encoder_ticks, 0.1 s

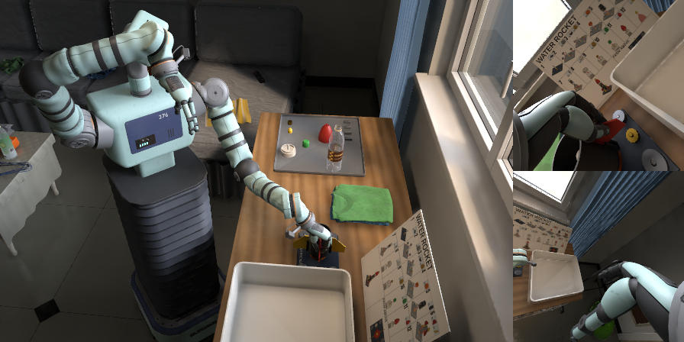R joints 149 48 -91 90 -102 105 -142, 405 -11 644, 0 0 -100, 100 0 0, 81, tips 13 -10 103, 18 89 104, 3 90 105. L joints 37 7 7 76 7 -98 78, 589 319 116, 3 0 -100, -66 -75 -2, 0, tips 12 -32 105, 16 -44 104, 4 -44 105. Torso joints 293. Base. Camera 1295 -353 1242, -66 40 -63, 54 84 -2
3744,2599,1014,3068,882,3239,433,81,13,-10,103,18,89,104,3,90,105,2464,2133,2131,2912,2125,937,2939,0,12,-32,105,16,-44,104,4,-44,105,293,0,0,2048

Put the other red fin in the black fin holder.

3743,2599,1014,3069,882,3239,434,81,13,-10,103,18,89,104,3,90,105,2455,2150,2103,2892,2136,958,2965,0,13,-41,101,16,-39,102,4,-41,104,294,0,0,2048
